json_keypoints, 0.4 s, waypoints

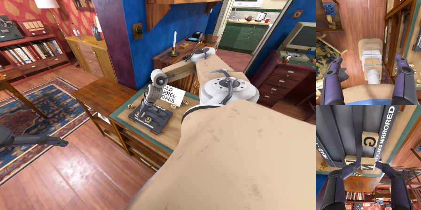R 386 -401 78, 41 2 -91, -5 100 0, 31, tips 0 -25 145, 0 23 146. L 346 30 338, 0 0 -100, 0 -100 0, 126, tips 0 75 146, 0 -74 147. Base. Head -58 45. Camera 62 -72 612, 37 -60 -71, -85 -53 0
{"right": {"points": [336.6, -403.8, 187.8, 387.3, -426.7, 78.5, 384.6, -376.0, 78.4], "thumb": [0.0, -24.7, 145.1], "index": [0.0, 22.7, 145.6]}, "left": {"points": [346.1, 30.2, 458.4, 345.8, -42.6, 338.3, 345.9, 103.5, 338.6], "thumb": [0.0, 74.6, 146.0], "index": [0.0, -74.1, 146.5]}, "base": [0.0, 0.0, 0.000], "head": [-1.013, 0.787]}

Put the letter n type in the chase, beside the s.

{"right": {"points": [343.2, -402.3, 178.0, 392.7, -420.6, 68.7, 392.4, -384.4, 68.5], "thumb": [0.0, -12.3, 141.4], "index": [0.0, 5.1, 139.7]}, "left": {"points": [345.8, 29.9, 458.7, 345.6, -42.8, 338.5, 345.6, 103.3, 338.9]}, "base": [-0.1, 0.0, 0.000]}
